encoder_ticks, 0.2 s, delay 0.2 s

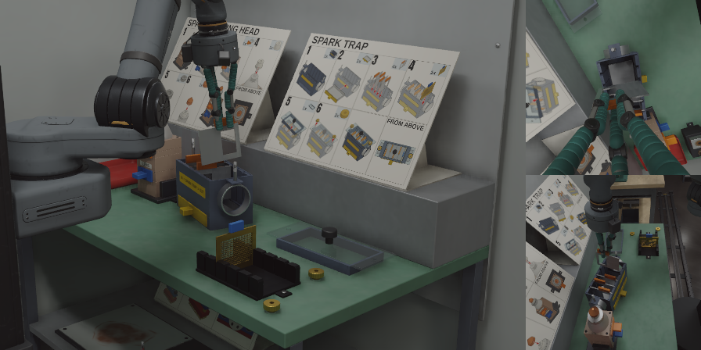R joints 40 -72 31 80 -27 77 -93, 555 107 226, 10 -4 -99, -96 -26 -8, 14. Torso joints 846. Camera -563 -1228 625, 65 70 -29, 73 -68 1
2498,1232,2400,2960,1741,2927,994,14,846

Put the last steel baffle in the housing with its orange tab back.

2506,1223,2408,2970,1751,2902,1007,0,846
